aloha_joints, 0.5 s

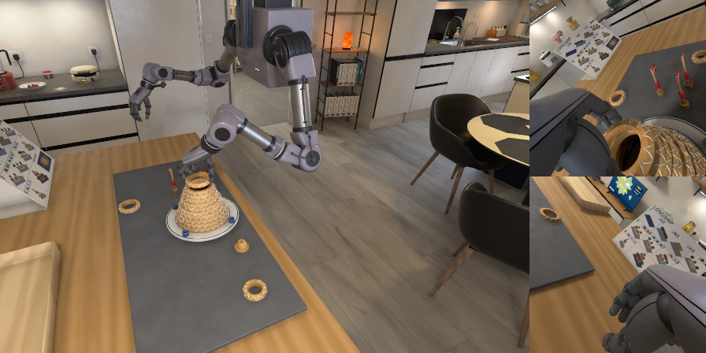R joints -1 47 115 53 -69 -7, 470 -400 1035, 0 0 -100, 90 43 0, 22, tips 15 28 125, 22 65 125, 5 65 125, -11 41 66, -27 38 59. L joints -6 19 137 39 -92 -17, 383 240 1038, -1 -2 -100, -76 65 -1, 75, tips 14 -5 125, 25 -96 127, 5 -94 125, -12 -43 55, -28 -40 51. Torso joints 664. Base. Camera 581 1120 1583, -38 -76 -53, -90 44 1
[-0.111, 0.336, 2.386, 0.680, -1.614, -0.303, 0.78, 0.014, -0.005, 0.125, 0.025, -0.096, 0.127, 0.005, -0.094, 0.125, -0.012, -0.043, 0.055, -0.028, -0.040, 0.051, -0.012, 0.812, 2.001, 0.932, -1.211, -0.124, 0.23, 0.015, 0.028, 0.125, 0.022, 0.065, 0.125, 0.005, 0.065, 0.125, -0.011, 0.041, 0.066, -0.027, 0.038, 0.059, 0.664, 0.000, 0.000, 0.000]

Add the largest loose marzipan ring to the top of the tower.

[-0.134, 0.343, 2.347, 0.695, -1.559, -0.321, 0.63, 0.014, -0.014, 0.125, 0.025, -0.096, 0.127, 0.005, -0.084, 0.125, -0.012, -0.043, 0.055, -0.028, -0.040, 0.051, -0.013, 0.813, 2.001, 0.933, -1.210, -0.124, 0.23, 0.015, 0.028, 0.125, 0.022, 0.065, 0.125, 0.005, 0.065, 0.125, -0.012, 0.041, 0.065, -0.027, 0.038, 0.059, 0.663, 0.000, 0.000, 0.000]
